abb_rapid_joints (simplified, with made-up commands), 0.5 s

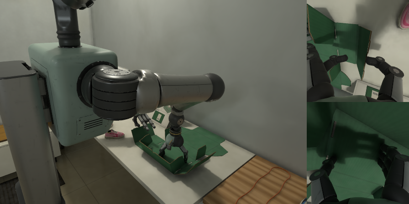R joints 86 8 -123 83 -56 -1 46, 502 -32 19, 1 2 -100, -51 86 1, 109, tips 0 -65 144, 23 63 146, 0 62 146, -23 61 146. L joints 77 55 -100 99 -58 2 42, 494 245 75, 1 -30 -95, -1 95 -30, 40, tips 0 27 126, 23 -101 131, 0 -31 130, -23 -102 130. Torso joints 812. Base. Camera -161 -653 702, 59 71 -38, 78 -63 2
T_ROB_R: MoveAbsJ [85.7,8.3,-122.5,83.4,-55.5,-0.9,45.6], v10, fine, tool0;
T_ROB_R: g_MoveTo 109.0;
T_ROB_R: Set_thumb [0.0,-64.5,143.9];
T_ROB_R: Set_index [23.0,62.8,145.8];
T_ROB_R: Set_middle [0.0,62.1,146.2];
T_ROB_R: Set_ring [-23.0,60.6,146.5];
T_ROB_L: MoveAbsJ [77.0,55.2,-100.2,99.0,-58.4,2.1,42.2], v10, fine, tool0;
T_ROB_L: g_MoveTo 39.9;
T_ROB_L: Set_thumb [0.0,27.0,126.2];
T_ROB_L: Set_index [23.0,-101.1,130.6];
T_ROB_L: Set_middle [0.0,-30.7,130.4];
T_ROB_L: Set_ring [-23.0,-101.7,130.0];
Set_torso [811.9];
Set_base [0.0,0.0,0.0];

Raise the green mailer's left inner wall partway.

T_ROB_R: MoveAbsJ [84.5,7.5,-123.3,82.4,-55.4,-1.7,46.0], v20, fine, tool0;
T_ROB_R: g_MoveTo 93.8;
T_ROB_R: Set_thumb [0.0,-57.6,145.5];
T_ROB_R: Set_index [23.0,60.0,146.8];
T_ROB_R: Set_middle [0.0,59.3,147.1];
T_ROB_R: Set_ring [-23.0,57.9,147.3];
T_ROB_L: MoveAbsJ [75.4,57.9,-103.6,93.5,-53.8,5.7,34.2], v150, fine, tool0;
T_ROB_L: g_MoveTo 45.1;
T_ROB_L: Set_thumb [0.0,32.2,129.6];
T_ROB_L: Set_index [23.0,-103.6,128.2];
T_ROB_L: Set_middle [0.0,-30.5,130.3];
T_ROB_L: Set_ring [-23.0,-103.6,128.1];
Set_torso [811.0];
Set_base [0.1,-0.1,0.0];
